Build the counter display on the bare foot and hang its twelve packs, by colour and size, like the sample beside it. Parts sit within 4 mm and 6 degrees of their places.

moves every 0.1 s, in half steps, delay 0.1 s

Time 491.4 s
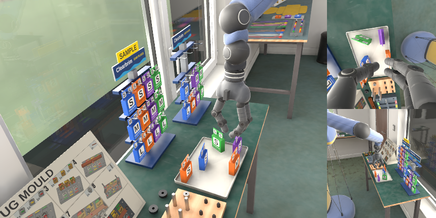C529 R544631434495599490577497436011t500484674i515516677m485518677e633498496

R505532462506484478500t500496502
R504532482502492489500
R503514493
hold
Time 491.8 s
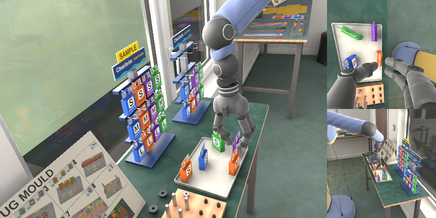C529 R545637428510599493583488445016t500480677i515519678m485519678e614500490

R499496496502500499500
hold
R498498497
hold
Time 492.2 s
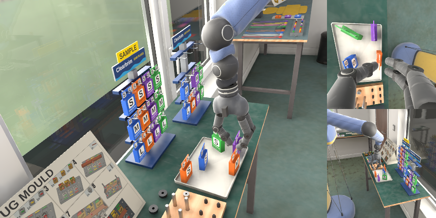C529 R545637427510599493583488445016t500480677i515519678m485519678e612500489

hold
R500500497
R498518497
R495536496
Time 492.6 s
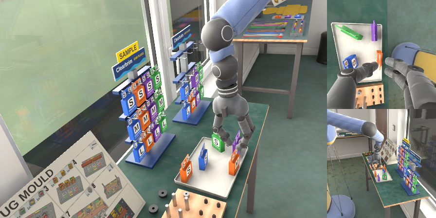C529 R545638427510599493583488445016t500480677i515519678m485519678e612500489

R496542495
R499536496
R500520497
hold
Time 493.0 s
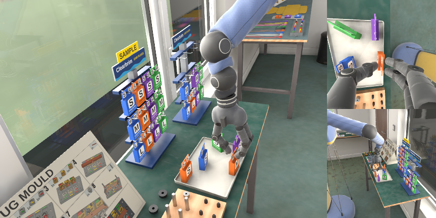C529 R544647427511599493582487445016t500480677i515519678m485519678e610506487

hold
Rt500504500i500496500m500496500
Rt500505500i500495500
Rt500505500i500495500m500495500
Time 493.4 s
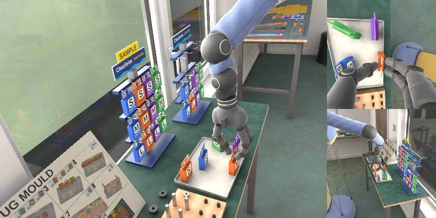C529 R545647427510599493583488445013t500482677i515517678m485518678e610507487

Rt500505500i500495500m500495500
Rt500505500i500495500m500495500
Rt500505500i500495500m500495500
R500492497t500505500i500495500m500495500
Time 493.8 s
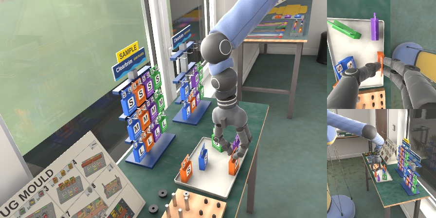C529 R545647427510599493583488445001t500488677i515511678m485512678e610507487

R500468497t500501499i500499499m500499499
R500440497t500504497i500497498m500498498e507462510
R500418497t500507496i500495497m500496497
R500410497t500508497i500494498m500495498
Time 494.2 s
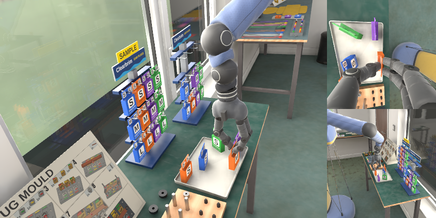C529 R544638427510599493583488445000t500489676i515510678m485511678e611502488

R500422497
R502442499
R499466498m500494498
hold
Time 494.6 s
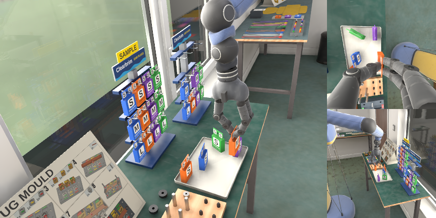C529 R544623427510599493583488445000t500490676i515510678m485511678e614493491

hold
hold
hold
hold
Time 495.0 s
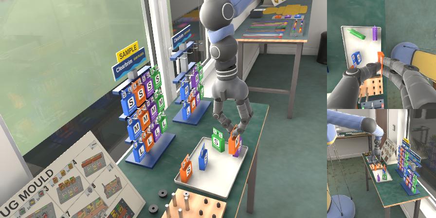C529 R544623427510599493583488445000t500490676i515510678m485511678e613492491

hold
R499498496
hold
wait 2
R526486518500498500500e534488513
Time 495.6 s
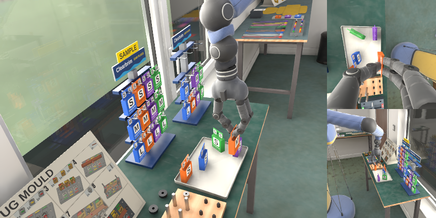C529 R544623427510599493583488445000t500490676i515510678m485511678e613493491

R552478541e566474524
R566476561501498502500
R567484572501496502500
R557498582500496500500
